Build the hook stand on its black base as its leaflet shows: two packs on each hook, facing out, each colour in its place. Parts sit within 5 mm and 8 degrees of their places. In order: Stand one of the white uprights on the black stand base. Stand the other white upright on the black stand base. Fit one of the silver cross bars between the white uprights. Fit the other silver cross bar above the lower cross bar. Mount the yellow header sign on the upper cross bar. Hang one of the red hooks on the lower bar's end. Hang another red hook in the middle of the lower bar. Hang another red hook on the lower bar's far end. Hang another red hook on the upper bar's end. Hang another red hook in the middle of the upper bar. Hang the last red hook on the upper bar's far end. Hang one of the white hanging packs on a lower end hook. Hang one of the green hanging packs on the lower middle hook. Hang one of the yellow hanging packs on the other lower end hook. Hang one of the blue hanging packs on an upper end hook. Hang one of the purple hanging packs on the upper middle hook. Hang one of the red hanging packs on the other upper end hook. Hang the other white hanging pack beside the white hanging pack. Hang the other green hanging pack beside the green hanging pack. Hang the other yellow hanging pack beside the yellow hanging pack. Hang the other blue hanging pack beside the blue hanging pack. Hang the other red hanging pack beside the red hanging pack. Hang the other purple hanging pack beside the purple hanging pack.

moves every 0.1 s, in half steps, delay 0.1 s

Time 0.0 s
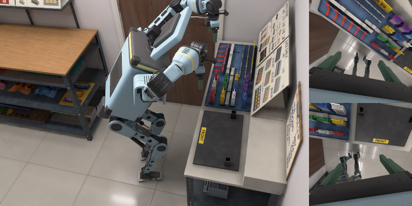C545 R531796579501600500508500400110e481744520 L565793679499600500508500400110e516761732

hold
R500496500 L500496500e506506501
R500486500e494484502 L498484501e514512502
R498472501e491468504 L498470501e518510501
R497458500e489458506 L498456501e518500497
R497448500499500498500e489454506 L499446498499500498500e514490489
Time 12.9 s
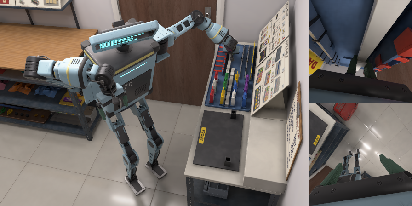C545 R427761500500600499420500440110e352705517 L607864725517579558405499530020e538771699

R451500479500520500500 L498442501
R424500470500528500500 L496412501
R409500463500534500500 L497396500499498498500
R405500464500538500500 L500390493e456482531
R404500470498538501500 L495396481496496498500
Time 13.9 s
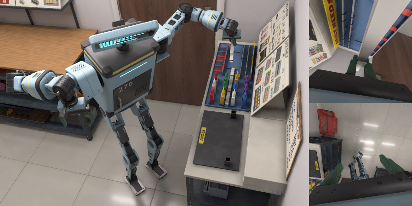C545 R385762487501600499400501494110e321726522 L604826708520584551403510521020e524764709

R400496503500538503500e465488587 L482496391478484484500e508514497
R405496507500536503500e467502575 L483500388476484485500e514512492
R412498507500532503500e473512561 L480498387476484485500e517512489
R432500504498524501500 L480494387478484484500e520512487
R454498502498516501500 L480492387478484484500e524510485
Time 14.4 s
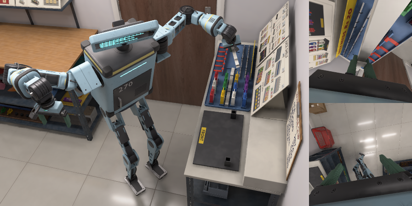C545 R360762488500600499403500525110e311728541 L599825678526589537404527502020e527767708

R477498503500508503500 L481494389478484487500e530506477
R493500500501504502500 L479496390479486489500e532508476
L479492390479486489500e537508469
L479488390479484486500e541502464
L476492393480484487500e543502460
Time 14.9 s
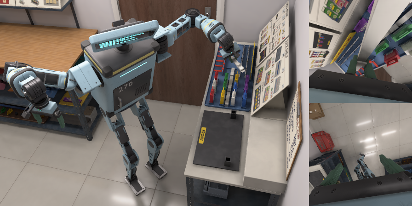C545 R356761488500600499405500531110e309728545 L594823648533591525409538482020e535769702

L476490393479486489500
L475488391479486489500
L472488391480484490500
L472488393483484491500
L472488393483486491500
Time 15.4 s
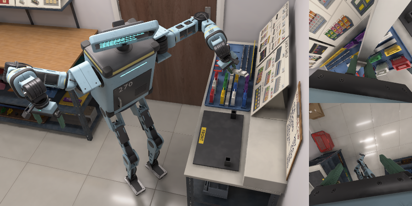C545 R356761488499600499405500531110e309728545 L587820619540590515418543462020e548769688

L472488393480486490500
L470488395478486491500
L469488393478486491500e535492413
L468488391478486491500e530490404
L469488393478486491500e524494406
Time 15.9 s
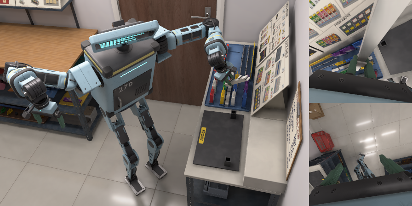C545 R356761488499600499405500531110e309728545 L580817590547588505429542444020e560769666

L466492395478484491500e519498403
L466494395477484490500e513500402
L465492394476486488500
L466492395474486489500
L465496394476486491500
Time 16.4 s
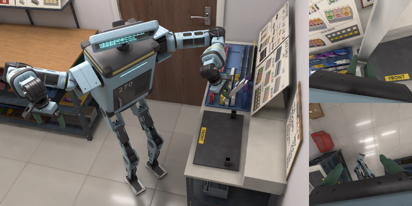C545 R356761488499600499405500531110e309728545 L572815561555583495442535426020e565768640

L464496397474486489500
L464496397474484489500e481506402
L464496397474484489500e473504402
L463494398474486489500e467508404
L463496398473486488500e460512407
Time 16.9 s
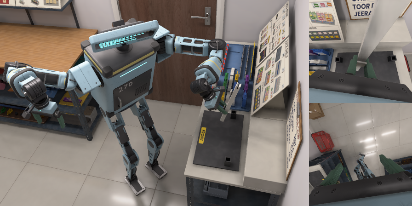C545 R356761488499600499405500531110e309728545 L563814533565575486457521412020e561770613

L463498398472486489500e454514409
L465500398472486489500e448514412
R500502500 L470512405477486490500e446520418
L481528419484490492500e449524433
L494544436488494494500e458528454
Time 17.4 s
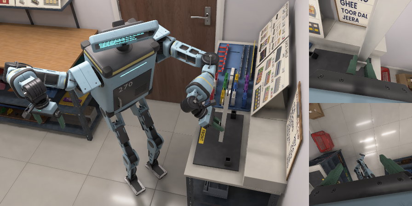C545 R356762488499600499405500531110e309728545 L554816506574564479471503404020e548774588

L504544459
L509536478
L507522492
hold
hold
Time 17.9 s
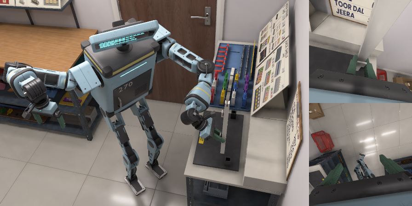C545 R356761488499600499405500531110e309728545 L555825498576561478472500404020e541780581

hold
hold
hold
L501500502
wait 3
L508500487
L515502474502500499500
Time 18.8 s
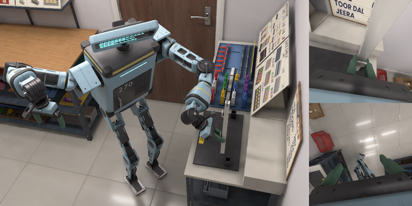C545 R356761488500600499405500531110e309728545 L555825498576561478472500404020e541780581

L516504465
L518506464
L514504469
L510502477502500499500
L506502488
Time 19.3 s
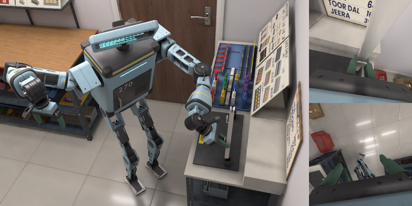C545 R356761488500600499405500531110e309728545 L560826490576561479473501404020e535781575

L500504497
L500506500
L500506500
L500506500
L498506501
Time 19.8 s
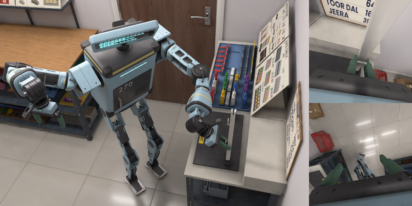C545 R356761488500600499405500531110e309728545 L561827488576561479472502404020e533782574

L498510501
L500512500
L498512501
hold
hold
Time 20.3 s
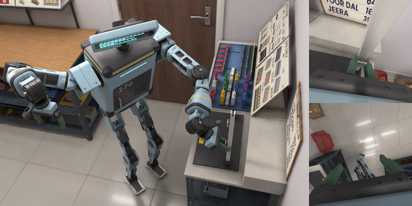C545 R356762488500600499405500531110e309728545 L561830488577561479472502404020e533783574

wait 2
L498510501e500498500
L498522501e497504500
L498532501e494514499
L500536503e492518499
L500534503e492516499
